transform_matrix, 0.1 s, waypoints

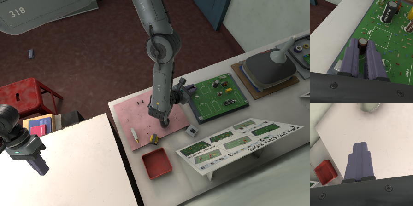R 358 -274 274, 59 -6 -80, -56 -75 -36, 0. L 310 430 57, -9 89 -44, 100 9 -2, 14. Base. Camera 644 -26 970, -37 24 -90, 56 83 0
right matrix: 0.581 -0.558 0.592 0.358 -0.661 -0.748 -0.056 -0.274 0.474 -0.359 -0.804 0.274; gripper: 0.000
left matrix: -0.026 0.995 -0.092 0.310 0.438 0.094 0.894 0.430 0.898 -0.017 -0.439 0.057; gripper: 0.014
base: 0.000 0.000 0.000

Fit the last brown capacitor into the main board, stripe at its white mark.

right matrix: 0.586 -0.555 0.591 0.358 -0.658 -0.752 -0.053 -0.274 0.474 -0.357 -0.805 0.273
left matrix: -0.024 0.995 -0.099 0.309 0.442 0.099 0.892 0.430 0.897 -0.022 -0.442 0.058; gripper: 0.000
